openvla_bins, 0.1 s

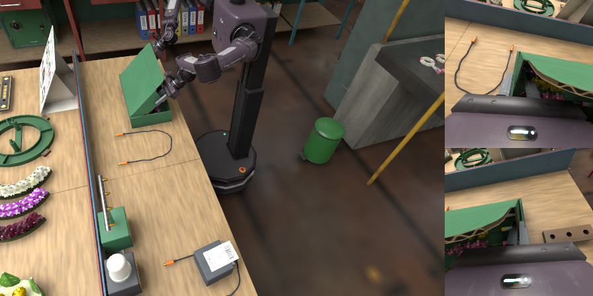R -451 -501 1712, -78 57 27, -31 -71 63, 2. L -330 -243 1512, -77 59 25, -41 -76 51, 26. Base. Camera 1187, 9 -64 -76

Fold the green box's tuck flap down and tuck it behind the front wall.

128 128 128 128 128 128 1 132 126 127 128 128 128 61 128 128 128
